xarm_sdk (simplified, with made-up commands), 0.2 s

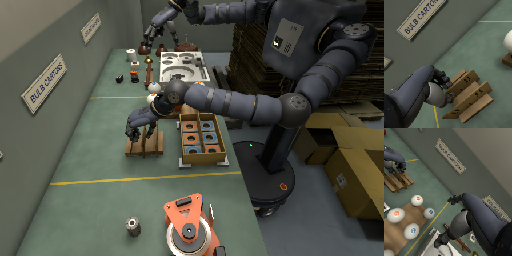R 581 -152 261, 0 0 -100, 100 0 0, 96, tips 15 -12 123, 23 106 124, 6 106 125, -10 41 66, -21 39 60. L 737 129 76, 8 -3 -100, -91 41 -9, 17, tips 15 -31 124, 21 -63 126, 4 -62 125, -13 -63 122, -28 -64 109. Camera 774 657 574, -28 -68 -67, -94 35 4
right.set_servo_cartesian([581.2, -152.2, 261.2, -179.9, 0.0, 90.0])
right.set_gripper_position(850)
right.move_thumb(15.1, -12.3, 123.0)
right.move_index(23.2, 105.5, 124.3)
right.move_middle(6.1, 106.3, 125.3)
right.move_ring(-9.8, 40.5, 66.1)
right.move_little(-21.5, 38.8, 59.9)
left.set_servo_cartesian([736.9, 129.2, 76.2, -175.0, 0.5, -114.0])
left.set_gripper_position(147)
left.move_thumb(14.9, -30.9, 124.1)
left.move_index(21.4, -62.7, 125.5)
left.move_middle(3.7, -62.4, 125.4)
left.move_ring(-12.5, -62.7, 121.7)
left.move_little(-27.9, -64.4, 109.4)

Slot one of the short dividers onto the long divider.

right.set_servo_cartesian([581.2, -152.3, 261.2, -180.0, 0.0, 90.0])
right.move_thumb(14.9, -12.0, 123.1)
right.move_index(22.6, 105.6, 124.3)
right.move_middle(5.4, 106.3, 125.3)
right.move_ring(-9.8, 40.7, 66.1)
right.move_little(-21.3, 38.8, 59.8)
left.set_servo_cartesian([736.9, 129.0, 68.9, -174.9, 0.5, -114.0])
left.set_gripper_position(79)
left.move_thumb(14.8, -33.6, 124.2)
left.move_index(21.4, -57.0, 125.6)
left.move_middle(3.7, -57.3, 125.4)
left.move_ring(-12.6, -57.6, 121.7)
left.move_little(-27.9, -58.3, 109.4)
